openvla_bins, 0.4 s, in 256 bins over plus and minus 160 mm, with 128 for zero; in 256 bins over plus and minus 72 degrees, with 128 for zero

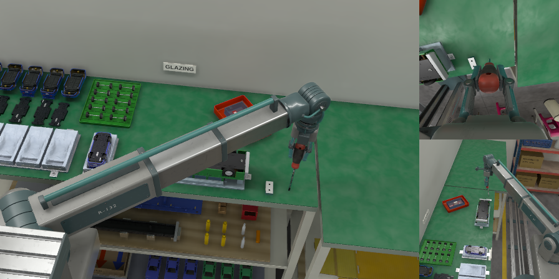R 269 43 1585, -5 67 74, 97 22 -13, 29. Base. Camera 1337, 5 -67 -74

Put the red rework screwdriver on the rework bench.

138 115 176 128 128 128 61 128 128 128
